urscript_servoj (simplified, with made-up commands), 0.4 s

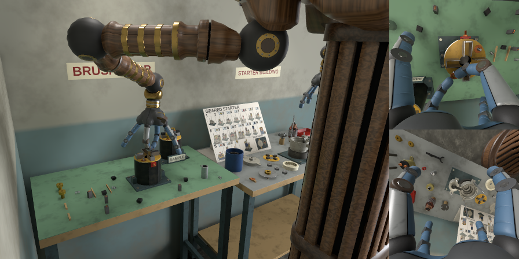R joints 107 65 -77 121 74 -113 -56, 390 -636 1060, 0 0 -100, 44 90 0, 195, tips 0 -110 179, 109 0 179, 0 109 179, -109 0 179. L joints 53 92 -113 112 84 -76 11, 586 299 930, -9 11 -99, -66 74 14, 12, tips 0 15 163, 122 0 175, 0 -17 164, -129 0 171. Torso joints 393. Base. Camera -393 791 1373, 77 -56 -31, -58 -81 3
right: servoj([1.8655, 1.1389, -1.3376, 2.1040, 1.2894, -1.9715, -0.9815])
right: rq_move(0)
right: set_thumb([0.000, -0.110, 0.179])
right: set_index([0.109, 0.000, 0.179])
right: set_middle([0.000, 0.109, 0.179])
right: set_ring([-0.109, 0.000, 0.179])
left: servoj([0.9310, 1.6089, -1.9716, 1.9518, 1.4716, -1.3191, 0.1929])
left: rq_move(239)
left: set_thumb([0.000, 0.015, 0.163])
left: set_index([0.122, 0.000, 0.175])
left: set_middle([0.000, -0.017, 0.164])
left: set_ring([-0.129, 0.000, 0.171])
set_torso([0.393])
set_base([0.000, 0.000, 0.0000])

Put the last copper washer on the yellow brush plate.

left: servoj([0.9321, 1.6010, -1.9792, 1.9523, 1.4609, -1.3150, 0.1959])
left: rq_move(255)
left: set_thumb([0.000, 0.011, 0.161])
left: set_index([0.121, 0.000, 0.175])
left: set_middle([0.000, -0.009, 0.158])
set_base([0.000, 0.000, -0.0004])
